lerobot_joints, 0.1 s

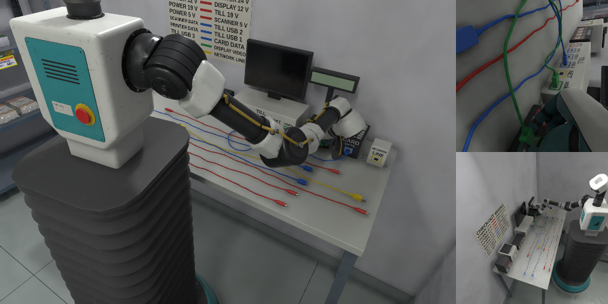R joints 26 40 63 77 -69 -123, 547 -471 37, 64 -15 -75, 11 99 -11, 5, tips 16 34 124, 15 63 125, 7 45 62, -10 43 56, -22 42 51. Torso joints 433. Base. Camera -501 -496 695, 75 29 -59, 38 -92 3
{"j1.pos": 25.8, "j2.pos": 39.6, "j3.pos": 63.3, "j4.pos": 76.5, "j5.pos": -68.5, "j6.pos": -122.8, "grip.pos": 6, "thumb_x.pos": 16.0, "thumb_y.pos": 33.9, "thumb_z.pos": 124.0, "index_x.pos": 15.2, "index_y.pos": 63.3, "index_z.pos": 125.1, "middle_x.pos": 6.8, "middle_y.pos": 45.5, "middle_z.pos": 62.3, "ring_x.pos": -9.8, "ring_y.pos": 43.2, "ring_z.pos": 56.0, "little_x.pos": -21.5, "little_y.pos": 41.7, "little_z.pos": 50.8, "t1.pos": 432.6, "forward.pos": 0.0, "left.pos": 0.0, "turn_left.pos": 0.0}

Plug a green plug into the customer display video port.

{"j1.pos": 24.5, "j2.pos": 40.1, "j3.pos": 65.1, "j4.pos": 77.0, "j5.pos": -67.6, "j6.pos": -122.2, "grip.pos": 0, "thumb_x.pos": 16.0, "thumb_y.pos": 41.9, "thumb_z.pos": 122.0, "index_x.pos": 17.2, "index_y.pos": 54.3, "index_z.pos": 123.1, "middle_x.pos": 6.8, "middle_y.pos": 45.5, "middle_z.pos": 62.3, "ring_x.pos": -10.2, "ring_y.pos": 43.4, "ring_z.pos": 55.4, "little_x.pos": -21.1, "little_y.pos": 40.8, "little_z.pos": 51.4, "t1.pos": 432.6, "forward.pos": 0.2, "left.pos": -0.2, "turn_left.pos": 0.0}
